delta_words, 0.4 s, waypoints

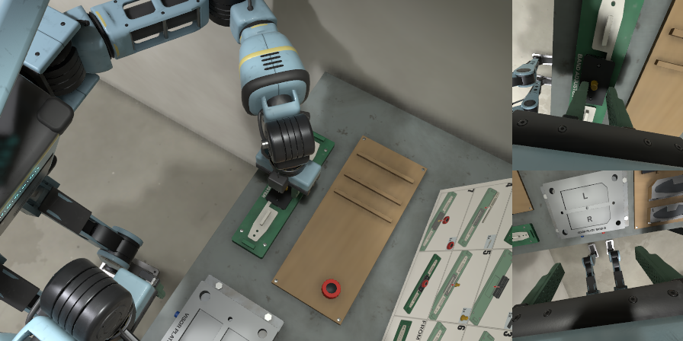R -196 786 107, 0 100 0, -49 0 -87, 110. L 30 1006 410, 0 100 0, 84 0 -54, 29. Base. Camera 1044, -3 91 41, 100 3 0

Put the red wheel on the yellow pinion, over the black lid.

R near 1 L right 57 up 13 near 142 tipaway 0 open 23
